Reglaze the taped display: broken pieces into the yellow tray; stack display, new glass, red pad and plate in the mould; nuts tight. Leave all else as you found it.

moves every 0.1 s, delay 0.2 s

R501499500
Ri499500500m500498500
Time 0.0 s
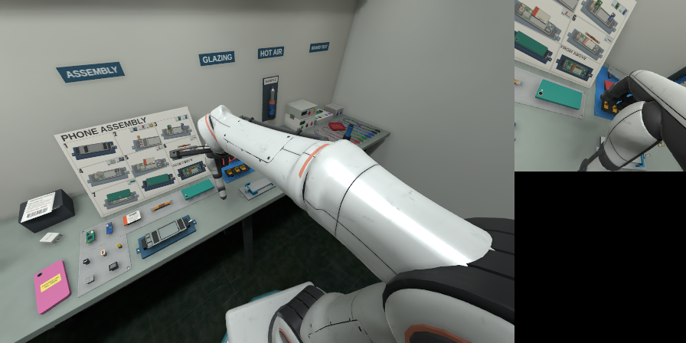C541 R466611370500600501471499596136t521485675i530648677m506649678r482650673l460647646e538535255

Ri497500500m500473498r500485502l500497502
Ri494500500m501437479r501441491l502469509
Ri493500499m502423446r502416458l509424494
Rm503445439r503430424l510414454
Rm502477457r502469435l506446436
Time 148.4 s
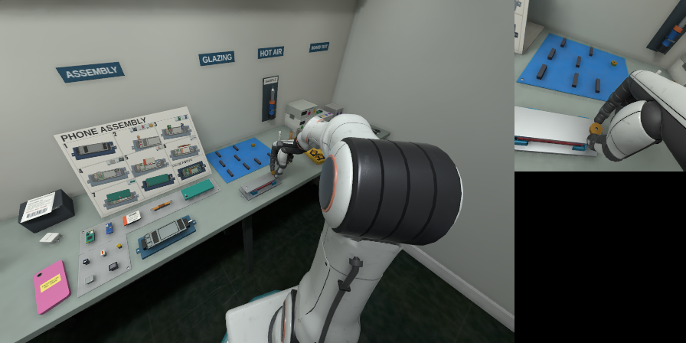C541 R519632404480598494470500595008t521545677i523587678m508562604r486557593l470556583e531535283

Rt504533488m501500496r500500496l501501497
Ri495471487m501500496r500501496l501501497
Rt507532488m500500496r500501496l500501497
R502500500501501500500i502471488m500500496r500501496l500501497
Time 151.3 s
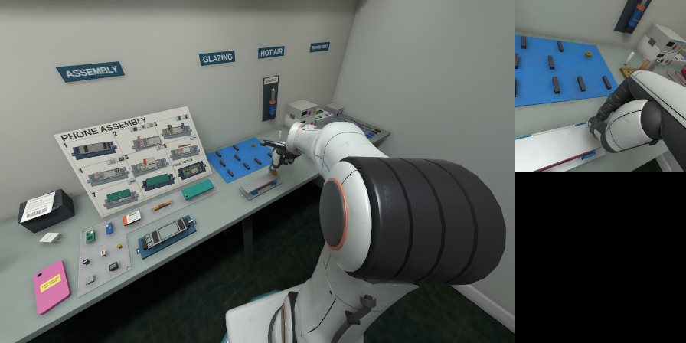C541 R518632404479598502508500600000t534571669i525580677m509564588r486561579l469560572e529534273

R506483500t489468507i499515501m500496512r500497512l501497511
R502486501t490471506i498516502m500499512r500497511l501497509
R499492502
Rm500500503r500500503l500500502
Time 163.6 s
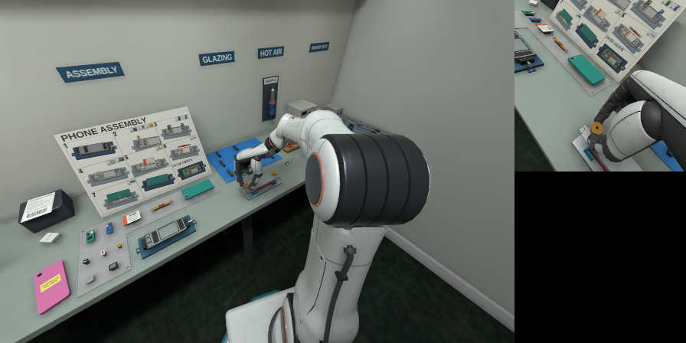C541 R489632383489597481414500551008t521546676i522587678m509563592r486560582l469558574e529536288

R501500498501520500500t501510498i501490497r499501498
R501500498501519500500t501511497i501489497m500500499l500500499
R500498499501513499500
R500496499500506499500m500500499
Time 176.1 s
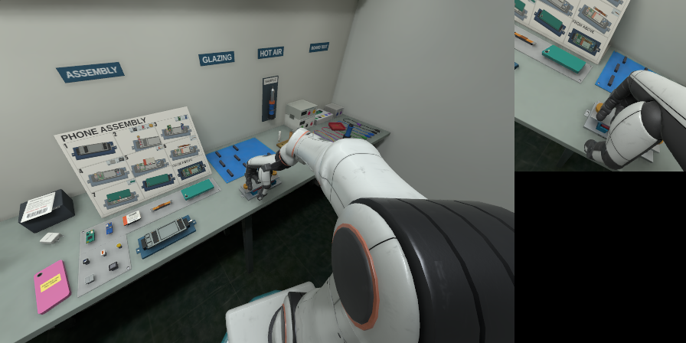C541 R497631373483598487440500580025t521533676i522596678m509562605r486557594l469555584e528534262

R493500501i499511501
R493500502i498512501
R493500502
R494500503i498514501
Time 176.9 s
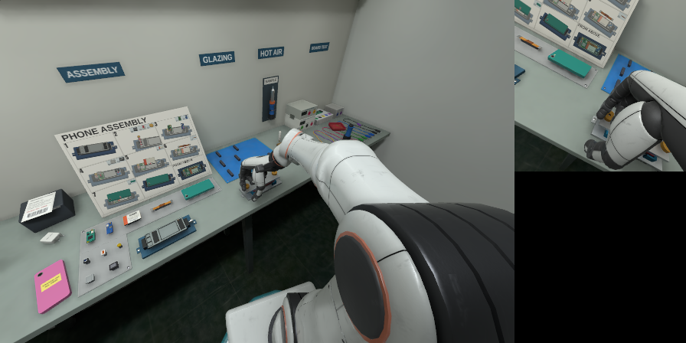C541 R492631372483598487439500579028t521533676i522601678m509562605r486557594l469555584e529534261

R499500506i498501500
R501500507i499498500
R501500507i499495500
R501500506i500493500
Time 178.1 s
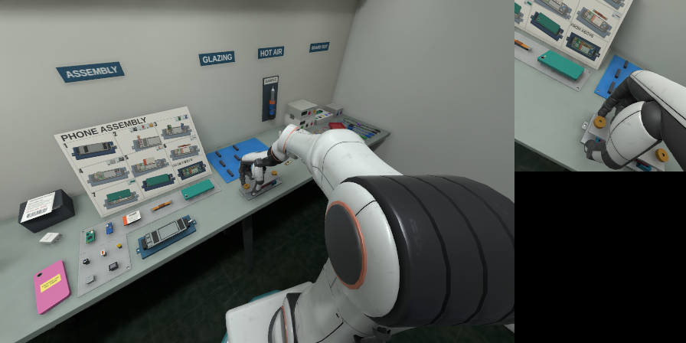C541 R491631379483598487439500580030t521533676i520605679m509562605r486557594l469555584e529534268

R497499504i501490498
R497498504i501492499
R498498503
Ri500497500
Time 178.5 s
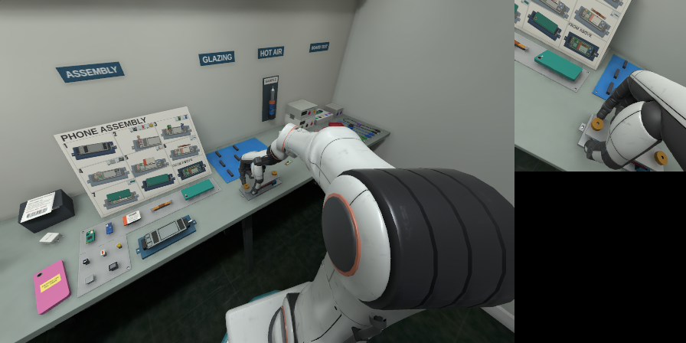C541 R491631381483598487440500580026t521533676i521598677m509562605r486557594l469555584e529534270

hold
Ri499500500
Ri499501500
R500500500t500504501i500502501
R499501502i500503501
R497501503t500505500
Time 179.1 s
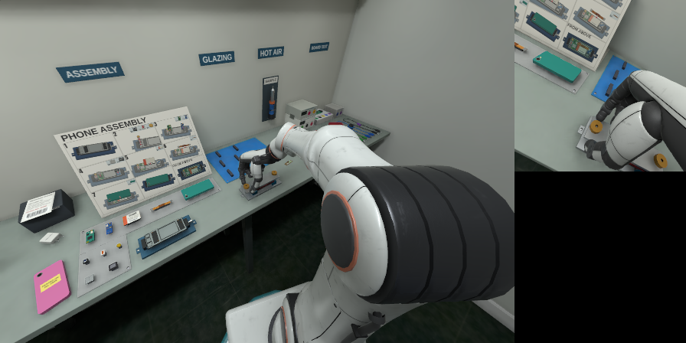C541 R490631382483598487440500580024t521533676i522595677m509562605r486557594l469555584e529534271

R497500502t500506500
R498500501t500504499i500496499r500500499
Rt500502500i500498500r499500500
Rt500502500i500496500
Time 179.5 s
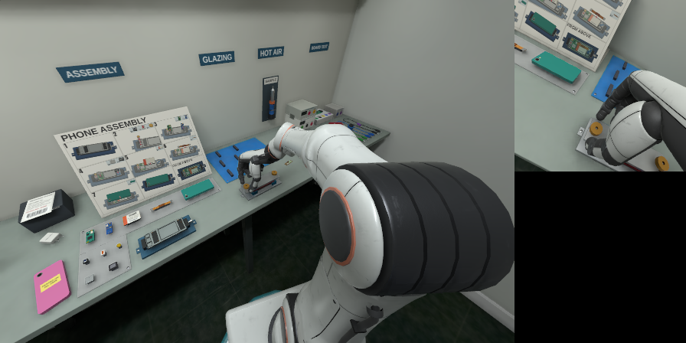C541 R489632383483598487440500580020t522538677i522598678m509562605r486557594l469555584e529534272

Ri499497500
Rt499500500i499499500
Rt500504499i500496499m500500499r500500499l501500499
Rt499500500i500498500m500500501r501500500l501500500
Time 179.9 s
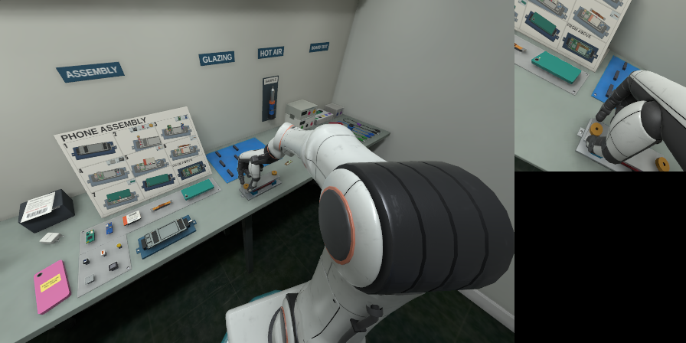C541 R489632383483598487440500580015t522542677i522594678m509562605r485557594l469555585e529534272

Rt500502500m500500501
R500499500t500505499i500495499m500500498r500501498l500500498
Rt501509498i501492498m500499495r500500496l501500496
Rt501511497i501490497r500500496l501501496
Rm500500495r500500496l501501496
Rm500500495r500500496l501501496
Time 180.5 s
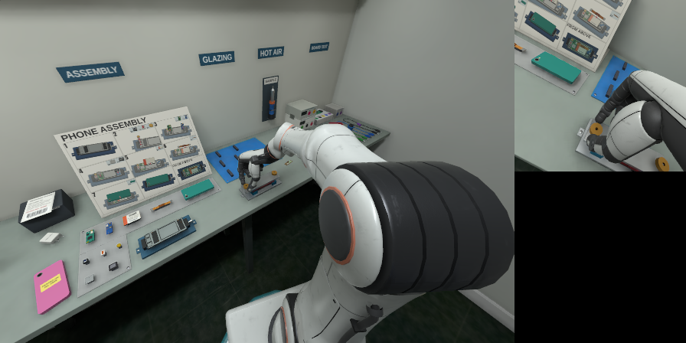C541 R489632383483598487440500580010t521544676i522588677m509562603r486557591l470556582e529534272

Rr500500496
Rm500500496r500501496l500501497
Rm500500496r499501496l500501497
Rm500500496r499501496l500501497
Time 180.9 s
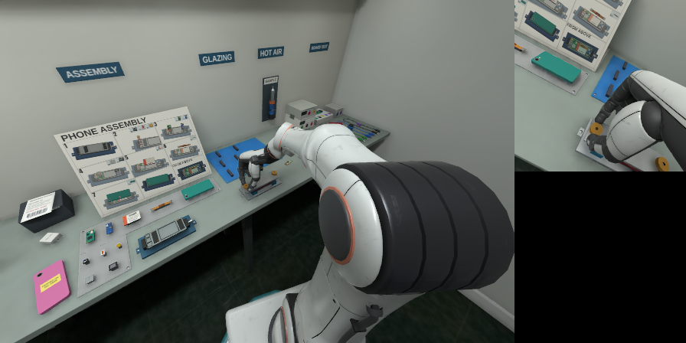C541 R489632383483598487440500580009t521544676i522587676m509561597r486557586l470557577e529534272

Rm500500496r499501497l500501497
hold
R500498501m500502498r500502498l500501499
hold
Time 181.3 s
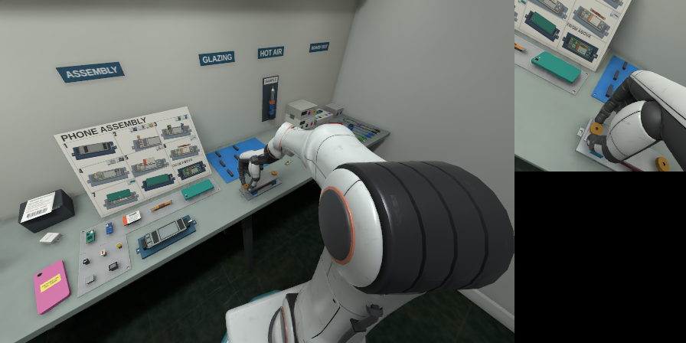C541 R489632383483598487440500580009t521544676i522587676m509562592r486558582l470558574e529534272

hold
R500498500i501495499m500501499r499502499
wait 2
Rt501509498i501496499m500500501r500500501
Rt500502499i500501500m500500503r501497504l501498505
Rt500495500i499506501m499499508r500499507l502497510
Rt500493500i499507501m499498509r500498508l501498507
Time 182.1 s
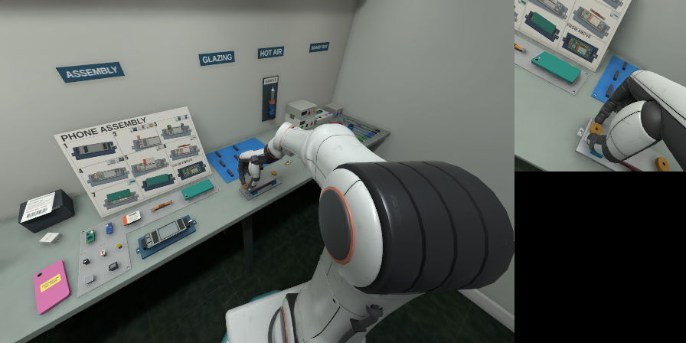C541 R489632383483598487440500580009t522545676i523587677m510564589r485561580l469559573e529534272

Rt500494501i499506501l500499503
Rm500500503r500500503l500500503
Rt500501500m500500507r500499505l501499504
Rt500506499i500496499m500500506r500499503l501500502
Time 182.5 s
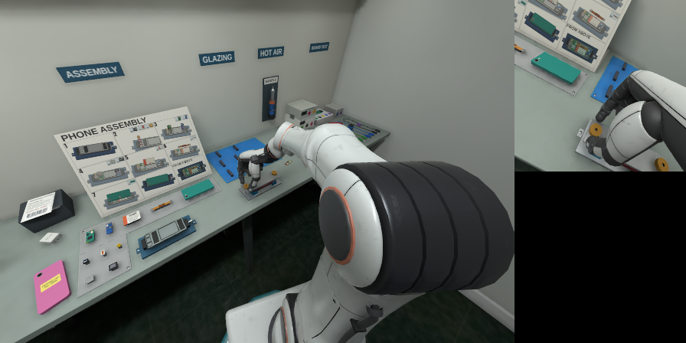C541 R489631383483598487440500580018t521539676i522594678m509562598r486558589l470556581e529534272

Rt500504500i500498500m500500505r500499503l500500502
Rt500501500
Rt500504499i500495499m500500499r500500499l500500499
Rt500499500i499500500m500500501r500500501l501500500
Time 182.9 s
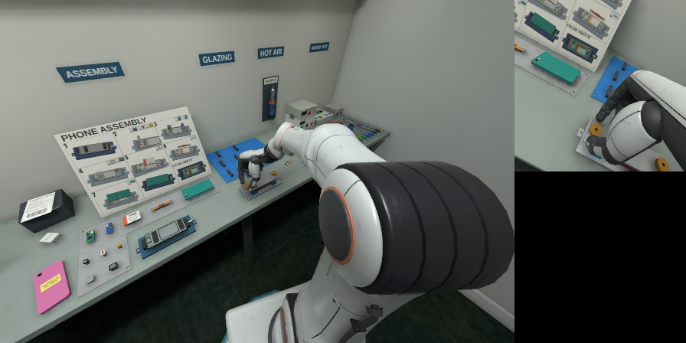C541 R489631383483598487440500580014t521542676i522593678m509561604r486557593l470556584e529534272

Rt500503499i500497499m500501500r500500499l501500499
Rt501506499i501494499m500500496r500501497l501500497
Rt501510498i502490498r500500496
Ri501493498m500500495r500500496l501501496
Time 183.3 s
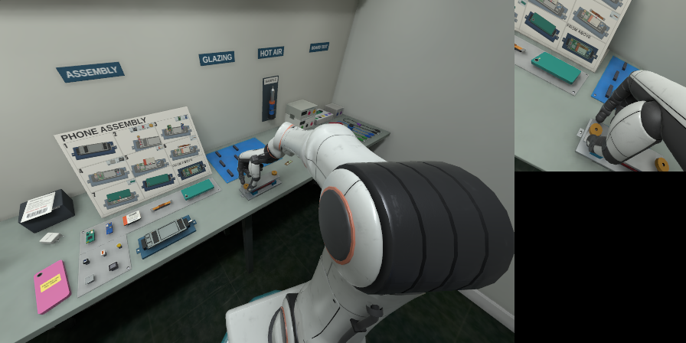C541 R489631383483598487440500580013t521543676i522592678m509561605r486557593l470556584e529534272

Rt500509498i500495499m500500495r500500496l501501496
R500499500t500508498i500496499r500501496
Rt500507498m500500496r500501496l500501497
Rt501505499i500498500m500500496r500501496l500501497
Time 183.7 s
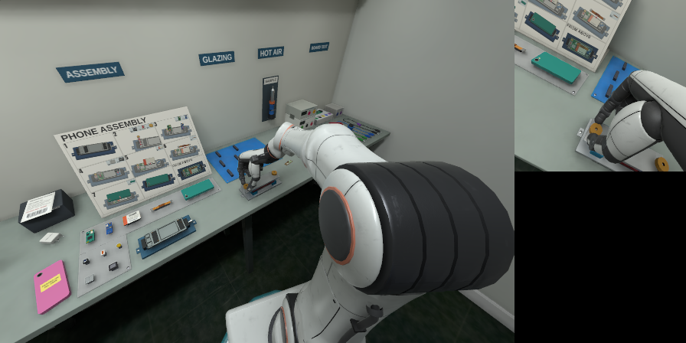C541 R489631383483598487440500580008t522545676i523587677m509562598r486557588l470557579e529534272

Rt500503499i499500500m500500496r500501496l500501497
Rt500502500i499501500m500501498r499502498
Rt500501500i500502500m500501501r499501501l500500501
Rt500501500i500502500m500500504r500500503l500499503
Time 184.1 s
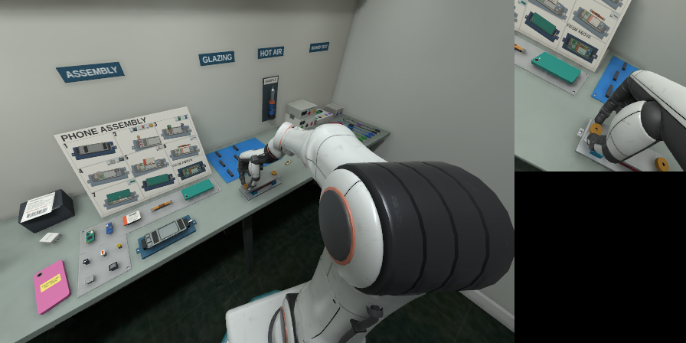C541 R489631383483598487440500580008t522545676i522587677m509562593r486558583l470558575e529534272

R500501500t500501500i500502501m500500505r500499504l501499504
Rt500498500i499502501m499500507r500500506l500499504
R501502499t500498500m499501506r500500506l500499503
R501501499t500498500m499502505r500501505l500500502
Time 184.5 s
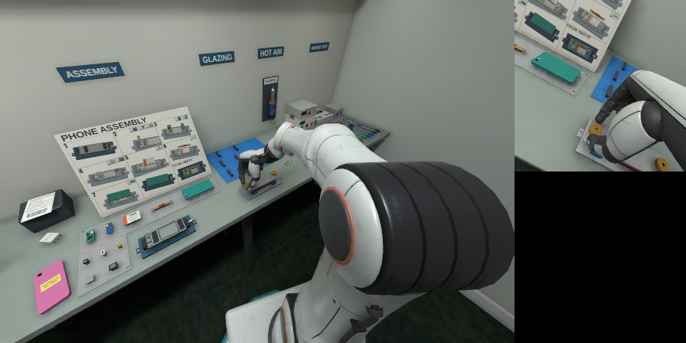C541 R489631383483598487440500580011t521544676i522590677m510562596r486559585l469557578e529534272

Rm500500503r500500503l500500502
Rm500500503r500499502l501500502
Rl501500502
R500498499m500500502r500499501l501500502
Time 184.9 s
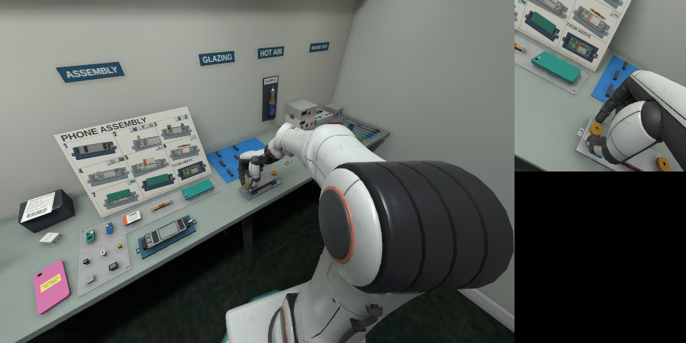C541 R489632383483598487440500580014t521542676i521592678m509563603r486559592l469557582e529534272

R500497499m500499502r500499501l500499502
hold
Ri500499500m499500501
Rt500503500i501495500
Rt500504500i501494500l501500500
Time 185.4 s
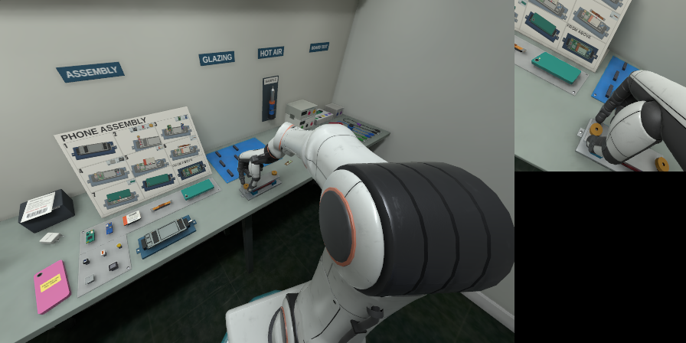C541 R489631383483598487440500580014t521542676i521592678m509562606r486557594l469556584e529534272

Rt500504500i501494500
Rt500504500i500499499
Rt500507498i501491497m500500499r500500499
Rt501518494i502481493m501499495r500500496l500501497
Rt503527490i505471489m501499495l501500496
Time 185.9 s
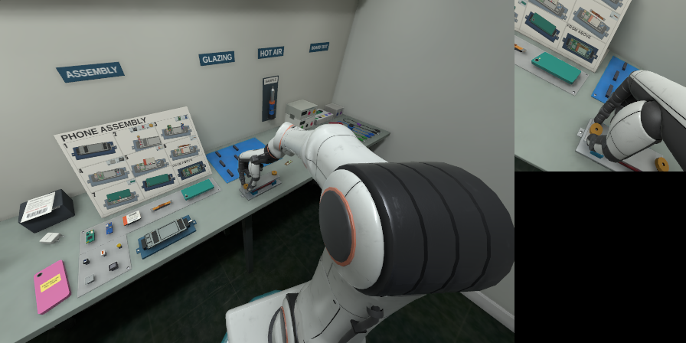C541 R489631383483598487440500580009t521544677i523587679m508562606r486557594l470556584e529534272

Rt503528490i505471489m500500495r500500496l501501496
Rm500500495r500500496l501501496
R500500500500502500500m500500496r500500496
R501501500500505500500m500500496r500501496l500501497
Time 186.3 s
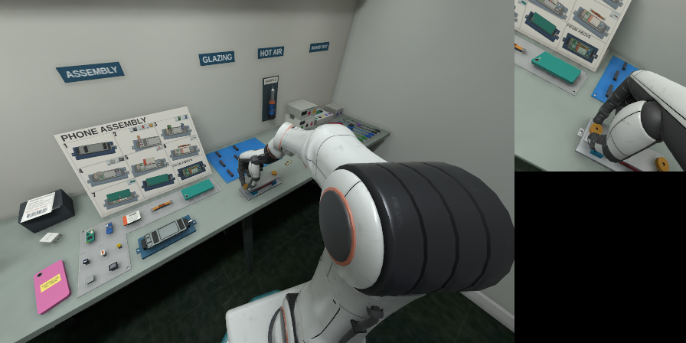C541 R489632383483598487440500580006t521547676i525585678m509562601r486557590l470556581e529534272

R501500499500509500500t505527490m500500496r500501496l500501497
R501500499500513500500
R501500499500514499500m500500496r499501496l500501497
R501500499501514499500m500500496l500501497
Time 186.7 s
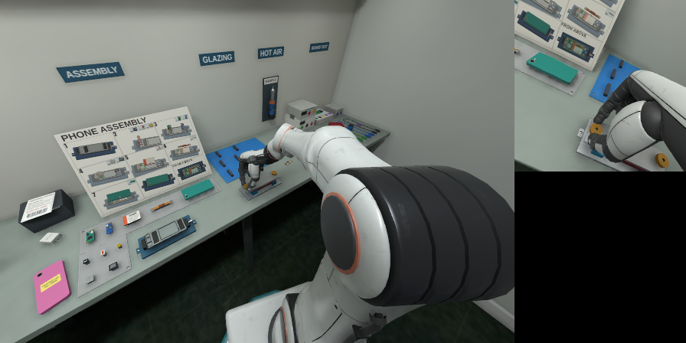C541 R489632383482598488446500584006t520546676i524585678m509562595r486557585l470558576e529534270

R501500498501514499500
R501501498500513500500m500502497r500502498
R501501499500513500500
R501501498500514499500
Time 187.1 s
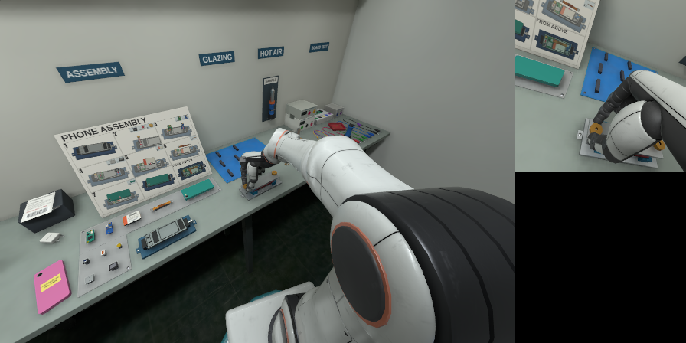C541 R489632383480598493465500594006t521546676i524585678m509562591r486558581l469559573e529534263

R500500498500514499500t505527491r499502499
R500501498500513499500
R501501499499514499500
R501501499499514499500
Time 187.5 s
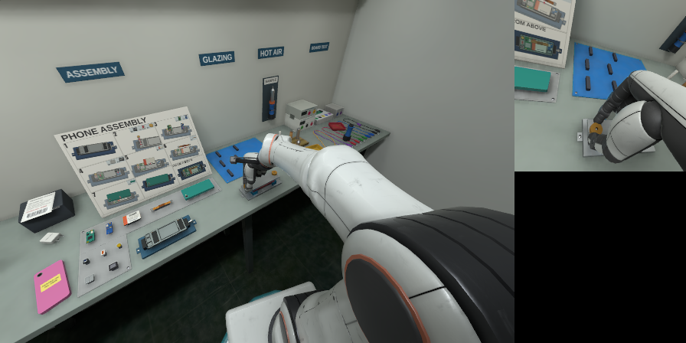C541 R489632383479598497485500599007t521546676i524585678m509564589r486560580l469559573e531534258

R500501498500514500500
R500501498500513500500
R500501498500514499500
R500501498499514499500
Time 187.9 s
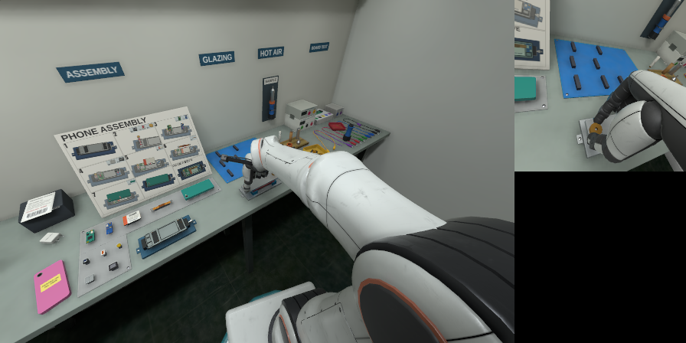C541 R489632383479598501506500600007t522546676i524585678m509564589r485561579l469559572e532535256

R500501499499514499500
R500501499499514499500
R500501499500514499500
R500501499500514500500
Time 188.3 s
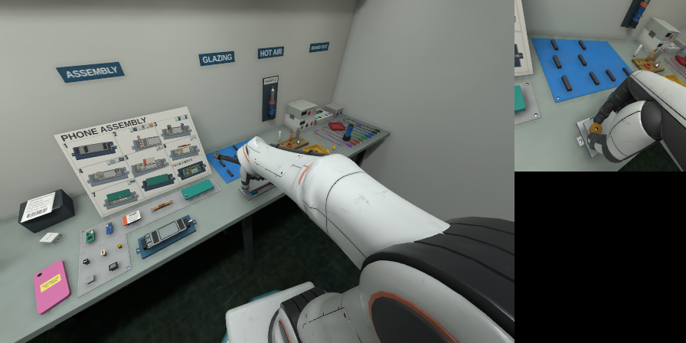C541 R489632383479598505526500597007t522546676i524585678m509564589r485561579l469559572e534535256

R500501499500514500500
R500501499499512499500t506528490
R501500499499507499500
hold
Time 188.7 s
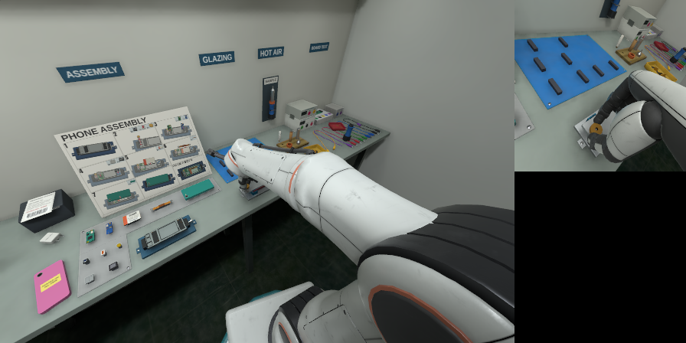C541 R489632383481598510546500589007t521546676i524585678m509564589r485561579l469559572e534534258

hold
hold
hold
R500500500500503500500
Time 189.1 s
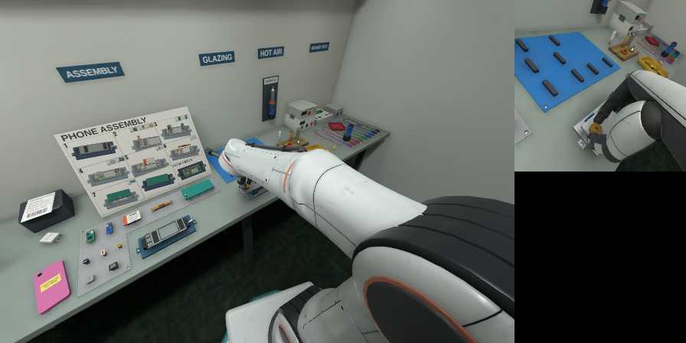C541 R489632383482598511551500586007t522546676i524585678m509564589r485561579l469559572e533534260

R500500499500507500500
R500500499500510500500
R500500499500512500500
R500500499499514500500
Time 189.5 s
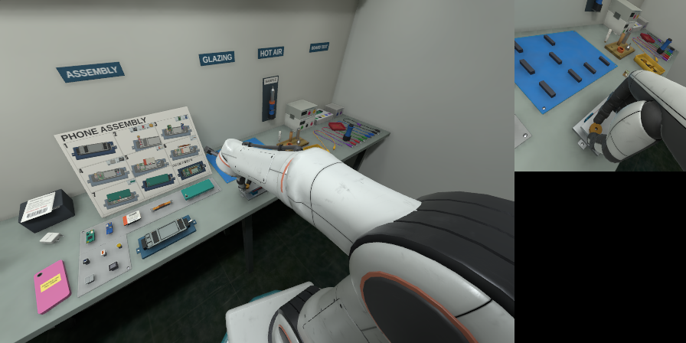C541 R489631383483598512557500582007t522546676i524585678m509564589r485561579l469559572e533534261

R500500499499516500500
R499501499500516500500
R499500499500516500500
R500500499499516500500
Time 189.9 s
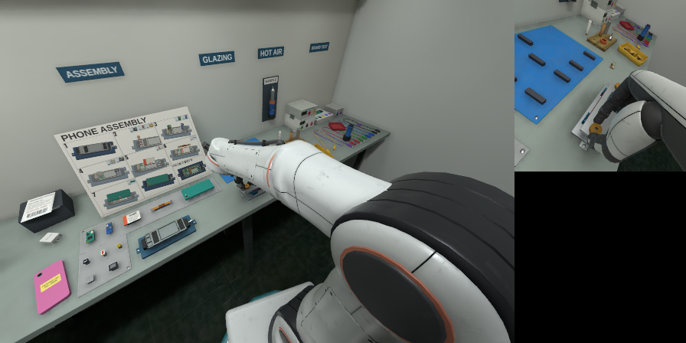C541 R489631382485598515573500568007t522546676i524585678m509564589r485561579l469559572e531534265

R500501499499516499500t507527490
R500500499500516499500
R500500499500516500500
R499501499499516500500
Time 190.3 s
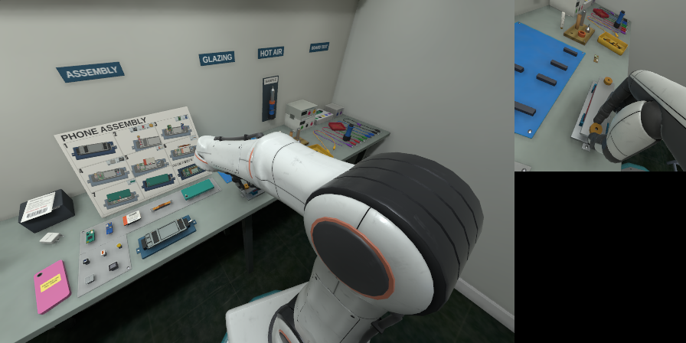C541 R489631382490598519588500548007t521546676i524585678m509564589r485561579l469559572e526534272

R500501499499516500500
R500500499500516500500
R500500499500516500500
R501499499500498500500t509527491
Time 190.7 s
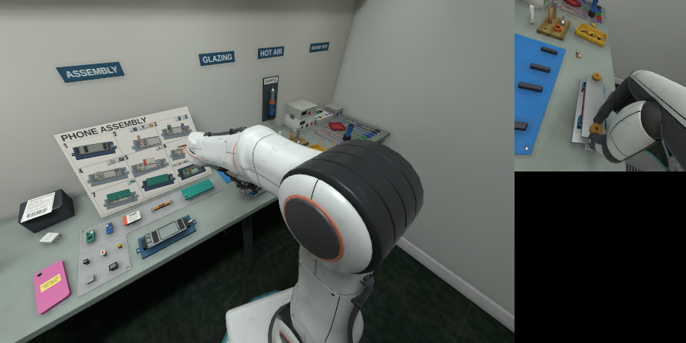C541 R489631382494598521597500526007t520546675i524585678m509564589r485561579l469559572e521535278

hold
hold
hold
hold
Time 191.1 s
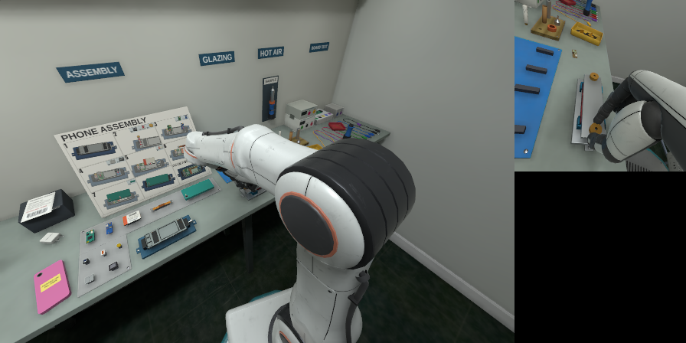C541 R489631382495598521597500525007t522546676i524585678m509564589r485561579l469559572e520535280

R500500500500503500500
R500501500499506500500
R500501500499507500500
R500501500500507500500t510528490
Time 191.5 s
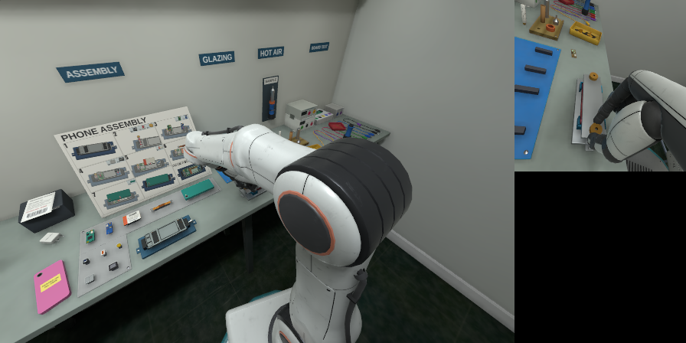C541 R489631382495598521598500522007t521546676i524585678m509564589r485561579l469559572e520535280

R500501500500507500500
R500500499500507500500
R500500499500505500500
hold
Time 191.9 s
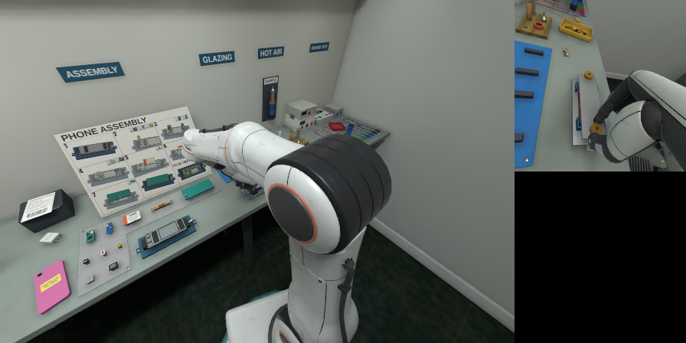C541 R489632382497598521599500513007t520546676i524585678m509564589r485561579l469559572e518536283

hold
R500501500499503500500
R500501500499506500500
R500500500499508500500
